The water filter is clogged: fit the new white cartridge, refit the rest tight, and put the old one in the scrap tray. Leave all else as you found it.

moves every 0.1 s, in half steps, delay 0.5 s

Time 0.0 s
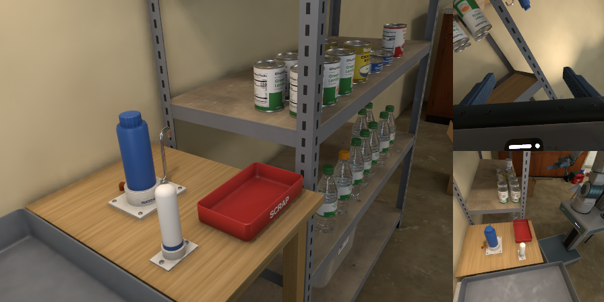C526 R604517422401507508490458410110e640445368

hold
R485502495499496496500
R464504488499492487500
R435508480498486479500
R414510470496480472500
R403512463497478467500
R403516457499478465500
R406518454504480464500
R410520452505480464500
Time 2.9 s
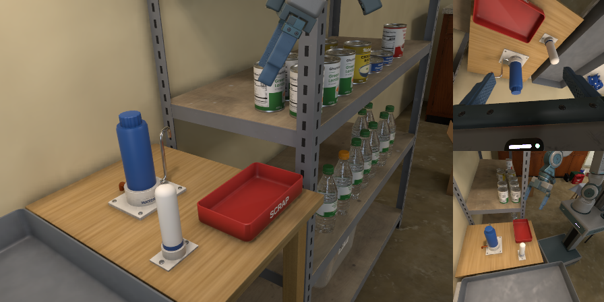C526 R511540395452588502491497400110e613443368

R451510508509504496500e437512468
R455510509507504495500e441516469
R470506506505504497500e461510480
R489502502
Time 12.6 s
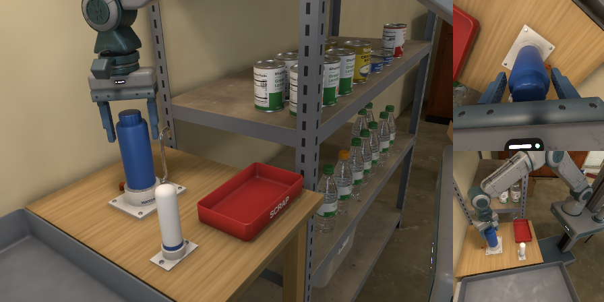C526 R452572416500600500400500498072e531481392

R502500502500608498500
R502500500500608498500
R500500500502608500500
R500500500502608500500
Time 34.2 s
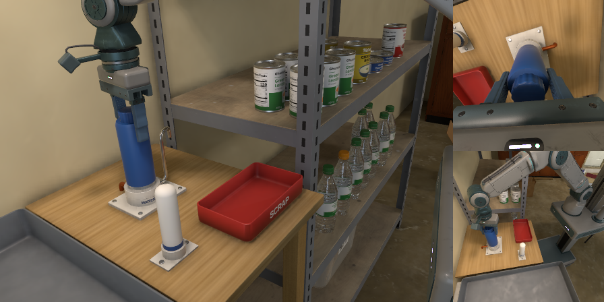C526 R452570416500600500434500575059e529480387

R500500500500410500500
R500500500498410500500
R500498500498416500500
R500494498498448500500
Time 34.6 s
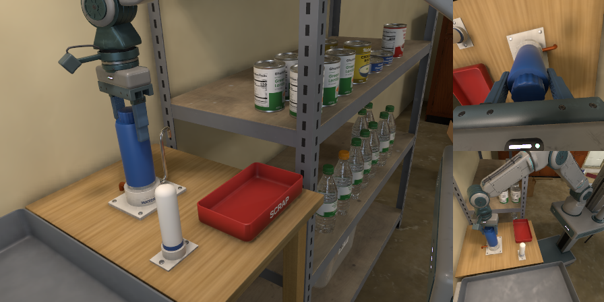C526 R452570416500600500425500567059e529480388

R502492498500482500500
R502492498
hold
hold
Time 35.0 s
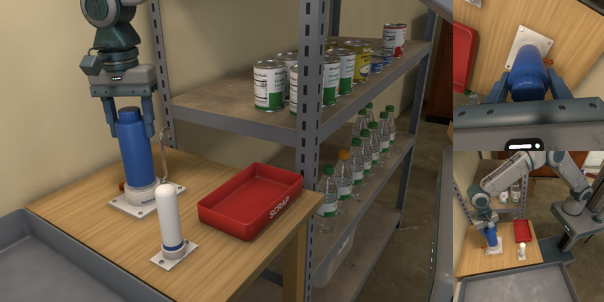C526 R452570416500600500401500516059e531481392

hold
R500474500500514500500
R500448500500530500500
R500418500500544500500
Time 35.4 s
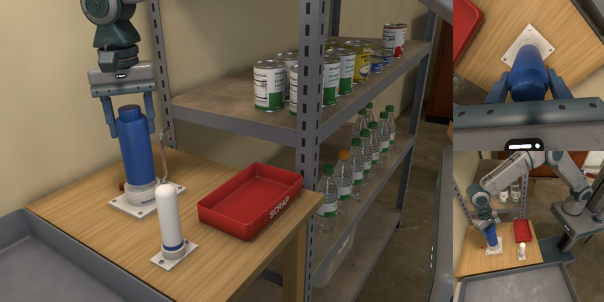C526 R452569416500600500401500484059e532481394

R500402500500552500500
R498400500500554500500
R500408502500550500500
R500430500500540500500
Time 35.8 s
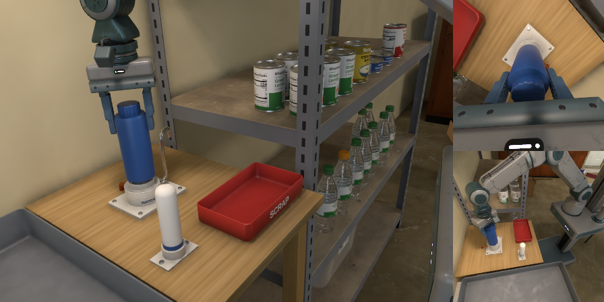C526 R452566416500600500400500491059e532480394

R500450500500530500500
R498460500500526498500
R495464495500528498500
R488482487500530500500
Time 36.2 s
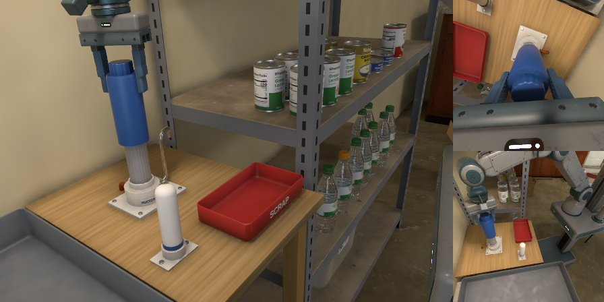C526 R452546416500600500404500529059e535475390

R484502480500530500500
R480518477500528500500
R479524475500524500500
R478530471500526500500
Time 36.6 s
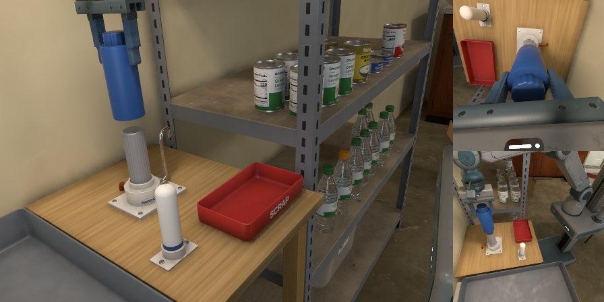C526 R452536416500600500412500548059e535473387

R473538466500532500500
R464548458502542500500
R461554453502546500500
R469548461500540500500
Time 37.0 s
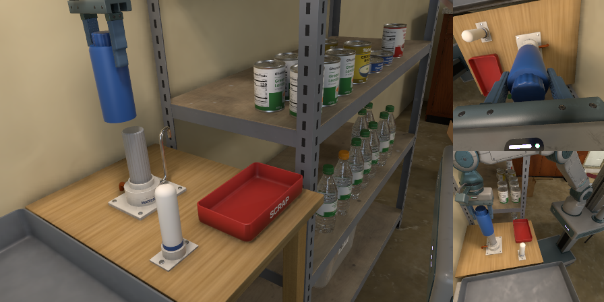C526 R448536411500600499426500568059e533475385

R479538475500530500500
R485532485500526500500
R489534485500524500500
R491534486500524502500
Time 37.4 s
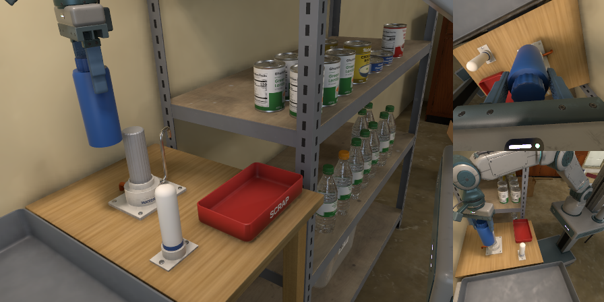C526 R442545403500600500447500585059e527480381

R492536490500524502500
R493536492500524500500
R495540495500524498500e487518485
R497548495500528500500e489516485
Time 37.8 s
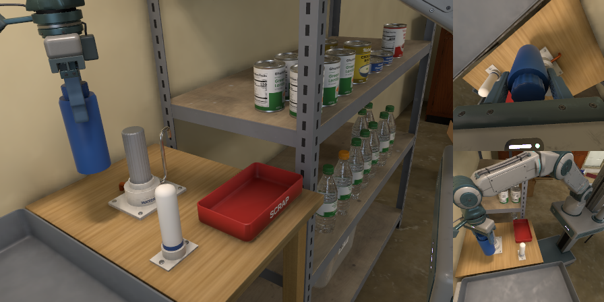C526 R437554398500600500468500595059e522486378

R498558498500534500500e490518490
R500572500500540500500e487522495
R502580500500542500500e485526495
R502566500500530500500e488524498
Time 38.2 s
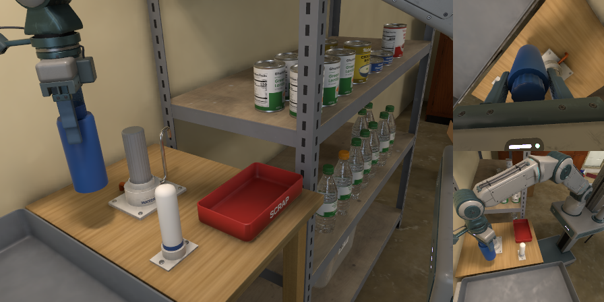C526 R435562396500600500486500599059e520489376

R502540500
R500516500
hold
hold
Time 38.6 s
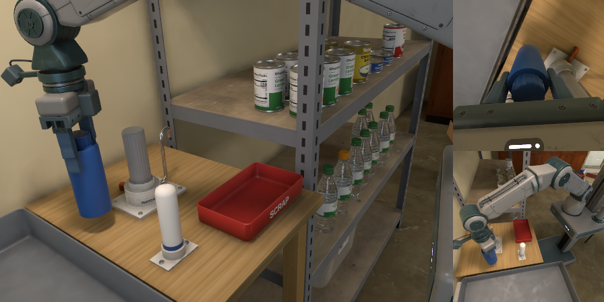C526 R435576395500600499512501599059e517493374

R500506500500500498526
hold
R500502500500500500500
hold
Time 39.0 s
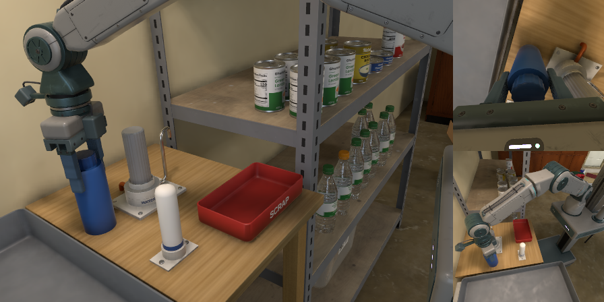C526 R435583395499600499521501598059e516497374

hold
hold
R500476500
R500450500
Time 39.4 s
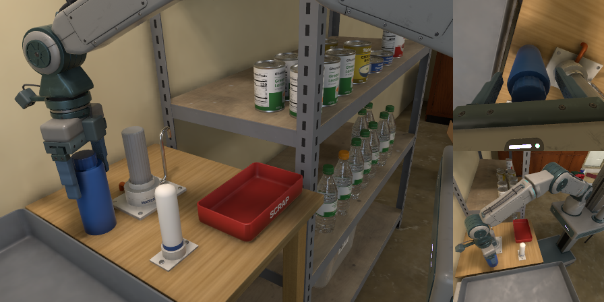C526 R435584395500600499522500598085e515497373

R500432500
R502432502502500502500
R509444508501498504500
R514458511501498506497
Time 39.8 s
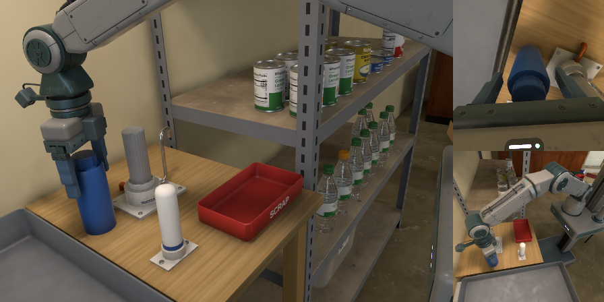C526 R435583395500600499522501598085e515497373

R519474516500496510500
R526482522501496515494
R540488535501494523500
R552490544504490531495
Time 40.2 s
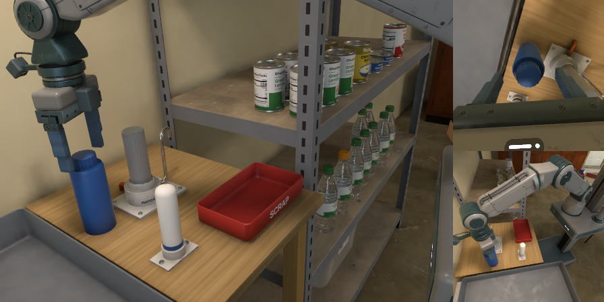C526 R435569395499600500522500598085e518491373

R561492552505488534500
R559492549505488534500
R547494539504492528500
R535498530504494519495
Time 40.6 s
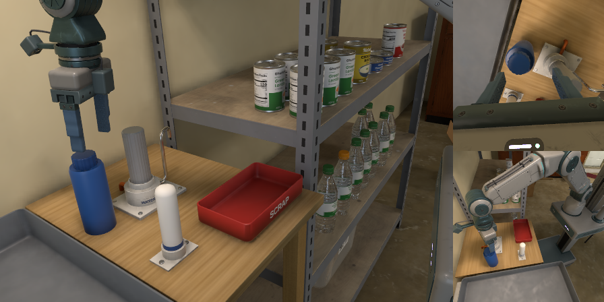C526 R439565399492600500519501598076e525481374

R520510523503496515500
R510520520501496513500
R499528514
R487536505502500502500
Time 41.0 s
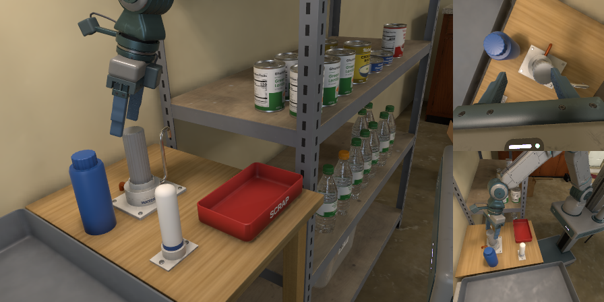C526 R452563410465594502510502599071e541465380

R475550501
R471558502
R475550503
R482536500
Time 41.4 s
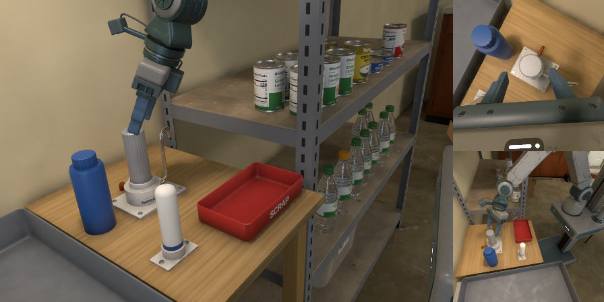C526 R456564414456590503507500600066e548461386

R490518500
R496508501
R500502502
hold
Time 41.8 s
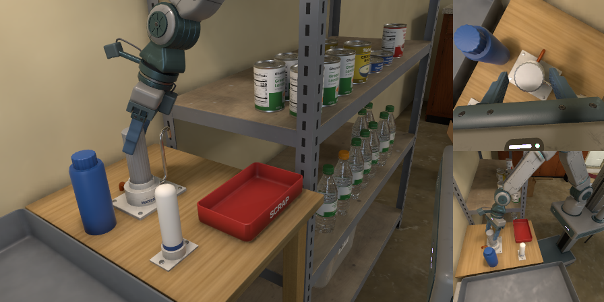C526 R451576416455589503507500600066e542468389

hold
R500500500500500500460
R500500500500500500460
R500500500500500500460
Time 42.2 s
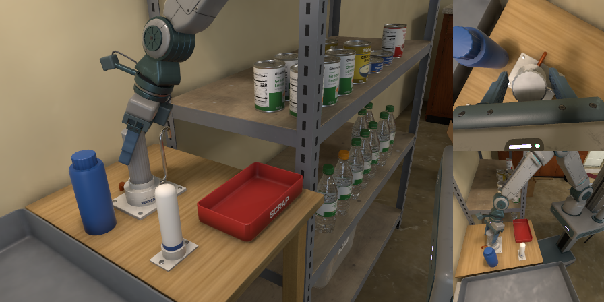C526 R449580416455589503507500600066e538471390

R500500500500500500490
R500500500500500500490
R500500500500500500490
hold
hold
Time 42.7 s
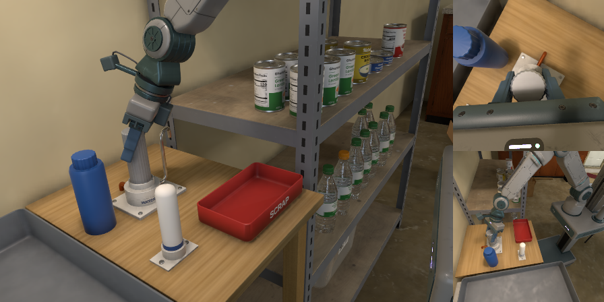C526 R449580416455589503507500600041e538471390

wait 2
R500474500
R500446500
R500416500
R500402500
R500398500
R500404500
R500424500
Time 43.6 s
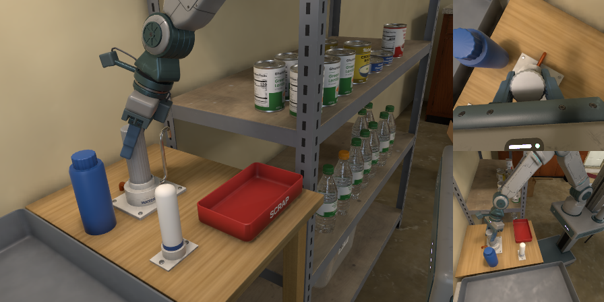C526 R449578416455589503507500600041e539471390

R500446500
R500466492
R500480482500502500500
R501498474500504500500
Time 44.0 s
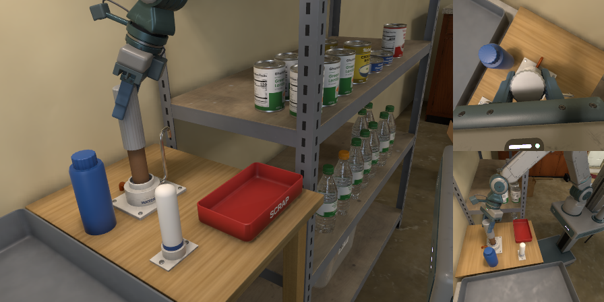C526 R449556415455589503507500600041e546463385

R502514470500504500500
R504530462500504500500
R504540452500506500500
R506552434500510500500
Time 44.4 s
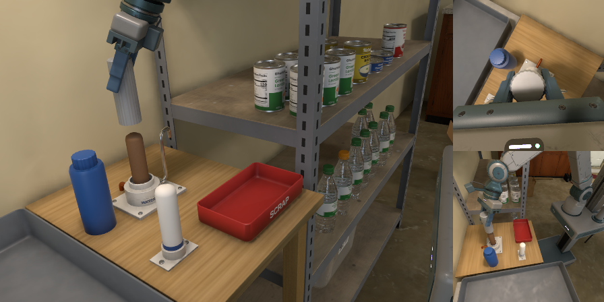C526 R449545415455589503507500600041e550459382

R506562422500512500500
R507570420500510500500
R507574426502510500500
R506582442500508500500
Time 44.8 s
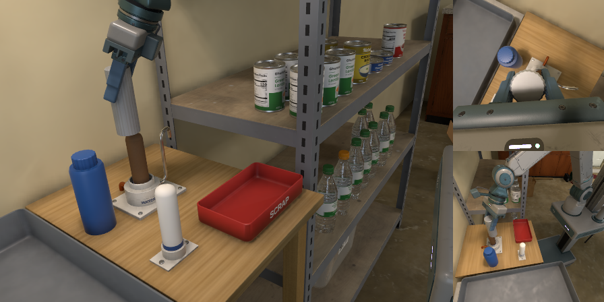C526 R449549407455589505510500599041e550458378

R504590462500504500500
R503596484500502500500
R503590495
R500566498
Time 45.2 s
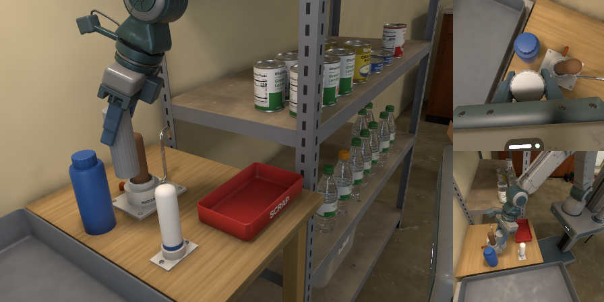C526 R451563391456589508518500598041e546459369

R500540500
R500518500
hold
hold
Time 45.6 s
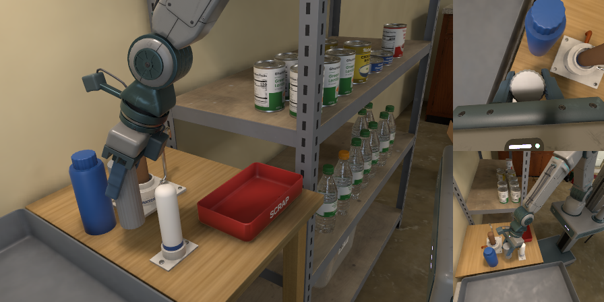C526 R451583384456589510521500598041e537465364

R502504500500500498525
hold
hold
hold
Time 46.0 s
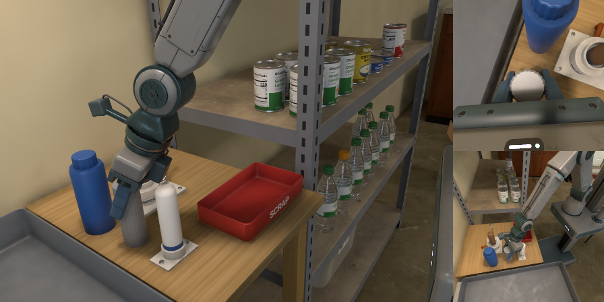C526 R451590384455589510521500598041e532470366

hold
hold
hold
R504478499
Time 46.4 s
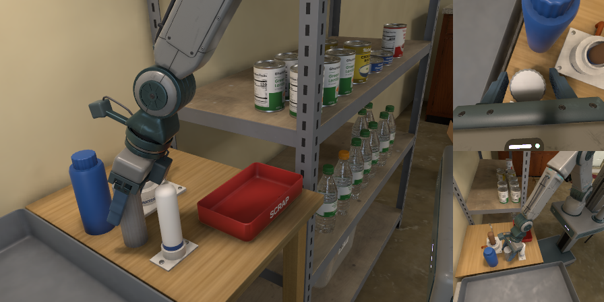C526 R451591384456589510521500598066e532471366

R511454498
R515436497
R517436497
R512446502500502502500
R511458508501502504500
R509468516503502507500
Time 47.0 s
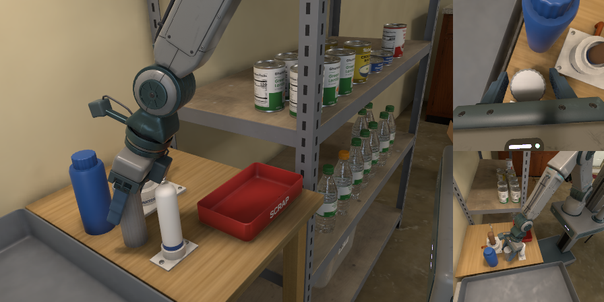C526 R452589384456589510521500598066e533469365

R509474524504504509497
R509484535504506511500
R507492542505506515497
R508498559508508522500
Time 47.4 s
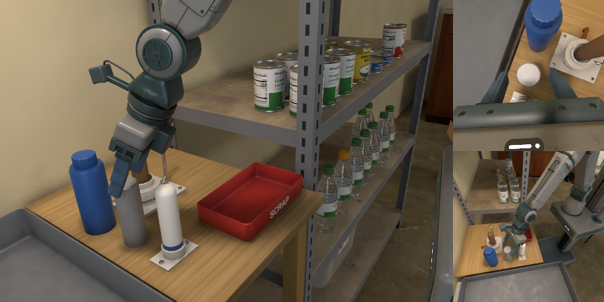C526 R455576383456589510522500598066e541462363

R511498574508510528497
R511500584509512533500
R509500584508512532500
R499506561505508524500
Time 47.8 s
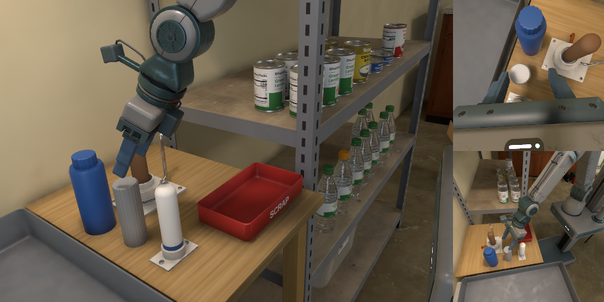C526 R457570388450586513525499597063e546458364

R487514542503504513500
R470530528503502507500
R458540524
R459538518
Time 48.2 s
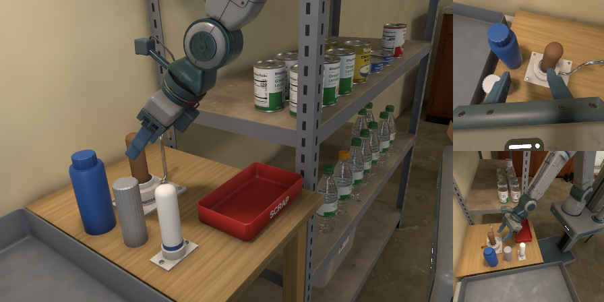C526 R458570401438576521530499595058e548458374

R471526510
R485512505
R493504503
hold
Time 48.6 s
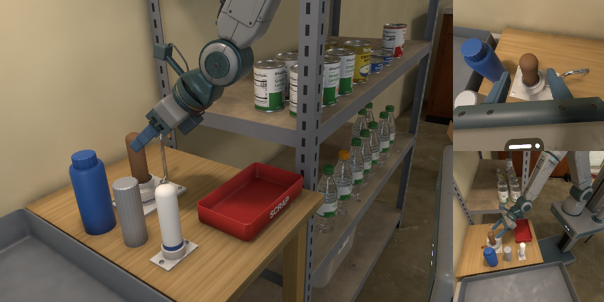C526 R456573414429565527536500593058e545463382

hold
R502502500500500500460
R500500500500500500460
R500500500500500500460
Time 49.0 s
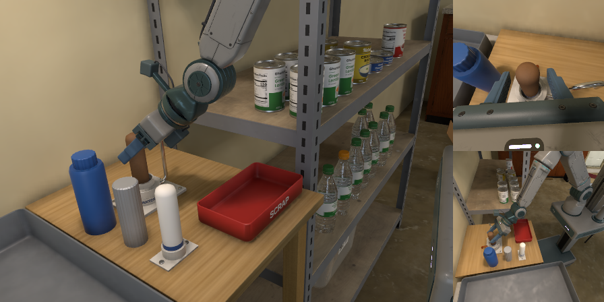C526 R450579417429564527536500593058e538469385

R500500500500500500490
R500500498500500500490
R500500498500500500490
hold
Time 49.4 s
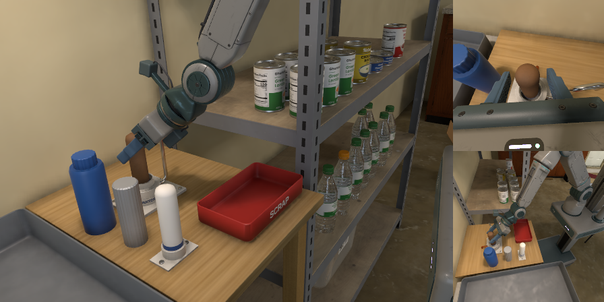C526 R449579417428564527536500593044e538469385

hold
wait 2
R500474500
R502450500
R502436500
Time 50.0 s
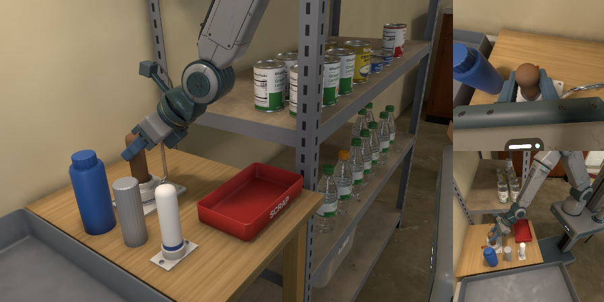C526 R449579417429564527536500593032e538469385

R506442499505498497500
R515460497513494488500
R526484493523490478500
R539506490531486470500
R548522488536480463500
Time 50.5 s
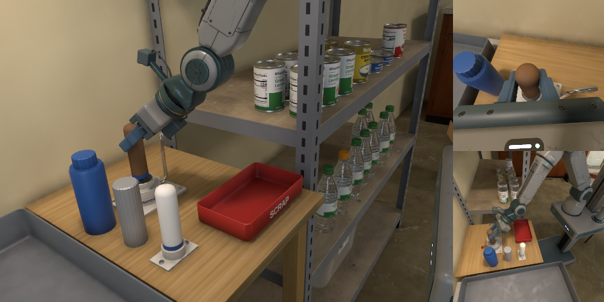C526 R449573417429564527536500593032e541466383

R556530485540476453500
R563532485542472447500
R565532483539470443500
R567532483535468440500
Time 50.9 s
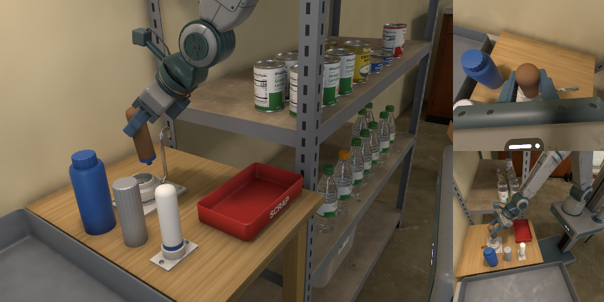C526 R453566416434569531529485594032e545461375

R567532483531468439500
R567534483529466439500
R567534483524464436500
R567532481520464435500
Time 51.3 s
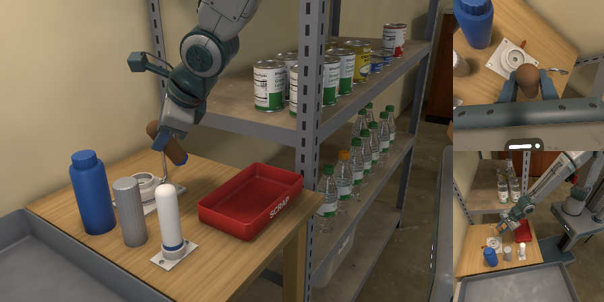C526 R464572413450577540505456590032e541462354

R567532481514466433500e486526468
R568532480510466435500
R565530481506466434500
R561528482501468437500
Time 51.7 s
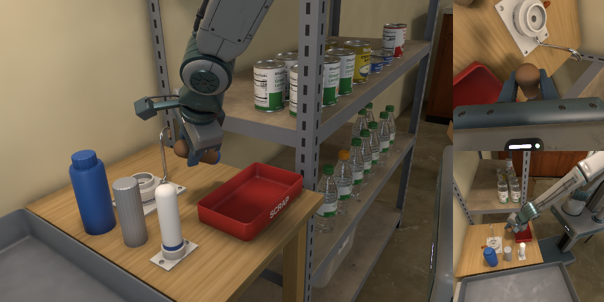C526 R480580408477583551457445571032e538468336

R548522486499476449500
R535514489497484465500
R518506494498492481500
hold
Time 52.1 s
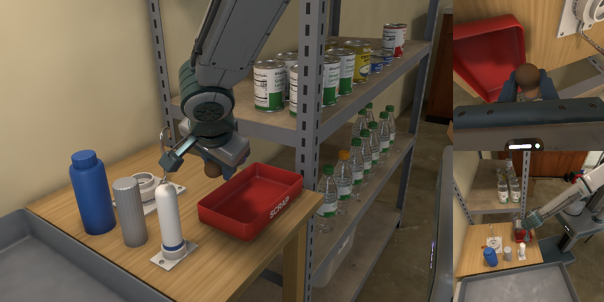C526 R494587404504582557419469550032e535473330

hold
R498514500
R496528497
R496542499
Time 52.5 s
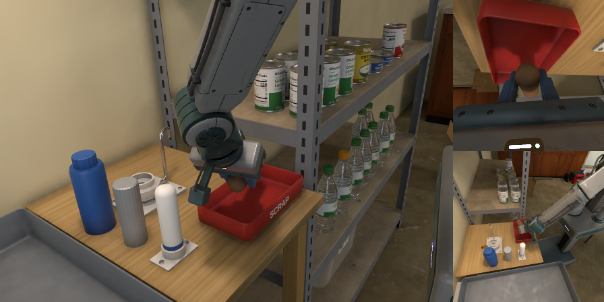C526 R503591401521578558406499535032e532476330

R498550500
R500542500
R500528500
R500514500
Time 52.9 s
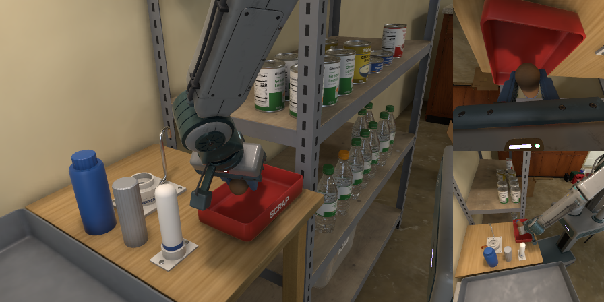C526 R503593401522578558406500535032e531477331

R500508500500500500514
R500502500
hold
hold
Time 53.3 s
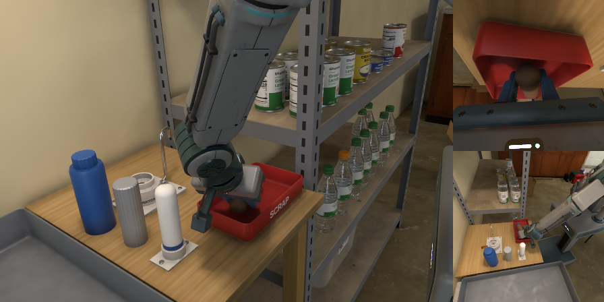C526 R502602401522578558406500535032e526485330

hold
hold
R498474491
R492448482499502504500e531462488
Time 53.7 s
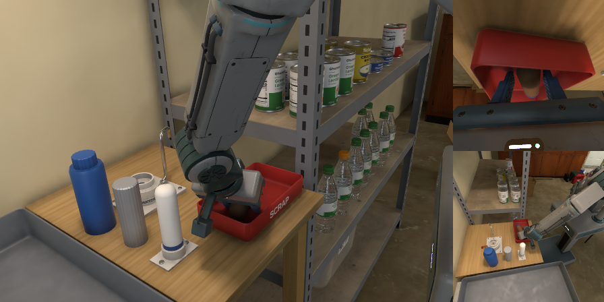C526 R502604401522578558406500535046e525486330

R482430470496510518500e547442491
R474426460493522531504
R466438460488534547500
R463458464484540556503
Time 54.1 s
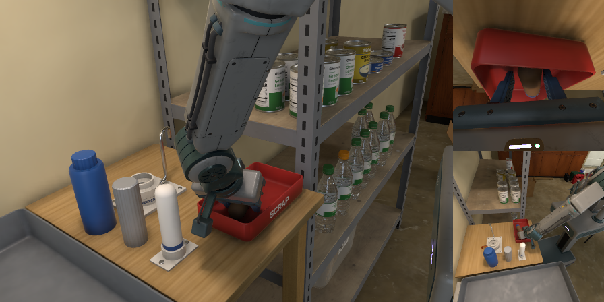C526 R502604401522578558406500535046e525486330

R461470463480544557500
R461474463476548554503
R462474465471550551500
R462474465467550548500
